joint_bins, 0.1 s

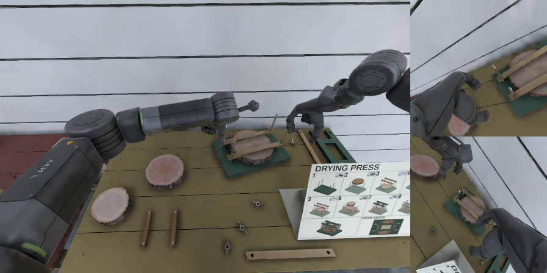R joints 100 73 -90 113 90 -76 19, 408 -320 320, -24 -9 -97, 89 37 -26, 55, tips 15 13 124, 24 82 125, 6 84 125, -10 41 65, -21 39 59. L joints 80 5 -86 85 48 -93 95, 495 -67 222, -9 -7 -99, -96 -27 10, 58, tips 15 -10 124, 23 -83 125, 6 -84 125, -10 -40 66, -21 -39 59. Torso joints 393. Base. Camera 71 -7 685, 68 -2 -73, -4 -100 0

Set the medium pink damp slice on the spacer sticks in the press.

127 112 125 128 121 122 166 159 128 128 128 128 128 128 128 128 128 128 128 128 128 128 128 123 139 131 132 134 123 141 160 128 128 128 128 128 128 128 128 128 128 128 128 128 128 128 128 128 128 128
